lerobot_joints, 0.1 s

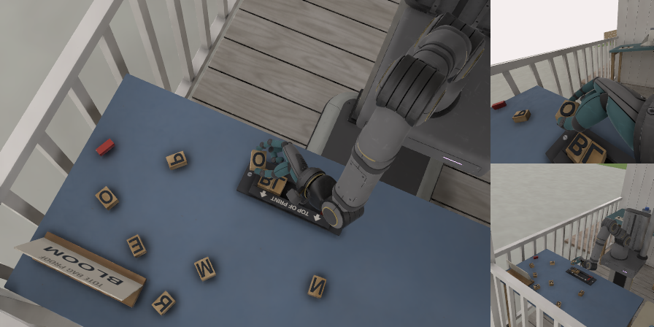R joints 14 44 3 118 108 -75 46, 339 -254 87, 24 -80 -54, -94 -34 9, 22, tips 13 15 104, 13 63 105, 6 38 52. Torso joints 566. Base. Camera 719 -105 1301, -28 -14 -95, -42 91 -1
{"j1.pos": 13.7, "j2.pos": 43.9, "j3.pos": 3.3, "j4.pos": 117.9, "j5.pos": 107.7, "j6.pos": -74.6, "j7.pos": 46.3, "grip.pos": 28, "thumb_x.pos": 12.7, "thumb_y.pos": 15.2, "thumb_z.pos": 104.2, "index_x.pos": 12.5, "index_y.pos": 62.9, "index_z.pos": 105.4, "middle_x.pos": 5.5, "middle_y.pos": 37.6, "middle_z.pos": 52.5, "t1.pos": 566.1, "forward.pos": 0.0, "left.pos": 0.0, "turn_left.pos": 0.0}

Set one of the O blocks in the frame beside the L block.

{"j1.pos": 12.2, "j2.pos": 51.1, "j3.pos": 9.1, "j4.pos": 102.6, "j5.pos": 127.8, "j6.pos": -86.4, "j7.pos": 42.1, "grip.pos": 9, "thumb_x.pos": 13.6, "thumb_y.pos": 26.6, "thumb_z.pos": 102.3, "index_x.pos": 13.7, "index_y.pos": 52.0, "index_z.pos": 103.4, "middle_x.pos": 5.5, "middle_y.pos": 37.6, "middle_z.pos": 52.4, "t1.pos": 566.1, "forward.pos": 0.0, "left.pos": 0.0, "turn_left.pos": 0.0}
